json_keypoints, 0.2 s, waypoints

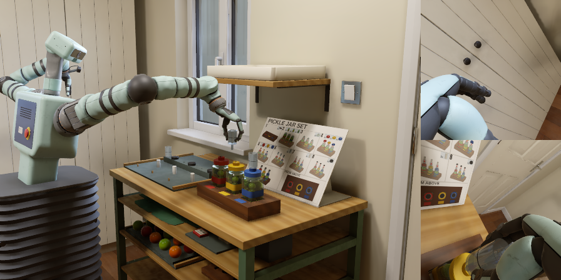R 501 -559 240, 0 1 -100, 34 -94 -1, 24, tips 12 21 104, 21 58 105, 5 58 105. L 305 467 346, 0 -1 -100, -41 -91 1, 81, tips 13 10 103, 18 -89 104, 3 -90 105. Base. Camera -505 -1668 525, 62 76 -19, 77 -63 -1
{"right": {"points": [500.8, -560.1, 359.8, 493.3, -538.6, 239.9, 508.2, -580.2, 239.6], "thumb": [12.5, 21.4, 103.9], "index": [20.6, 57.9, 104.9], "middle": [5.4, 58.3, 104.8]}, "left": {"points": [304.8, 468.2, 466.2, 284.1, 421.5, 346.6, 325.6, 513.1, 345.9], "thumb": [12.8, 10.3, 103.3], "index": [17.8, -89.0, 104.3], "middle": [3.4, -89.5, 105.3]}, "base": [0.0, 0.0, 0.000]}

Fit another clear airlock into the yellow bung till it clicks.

{"right": {"points": [493.6, -588.1, 343.8, 488.2, -574.3, 223.9, 497.5, -602.3, 223.8], "thumb": [14.7, 43.6, 96.5], "index": [18.9, 48.0, 102.1], "middle": [5.0, 47.1, 100.6]}, "left": {"points": [305.0, 468.0, 466.3, 284.2, 421.4, 346.6, 325.7, 513.0, 345.9]}}
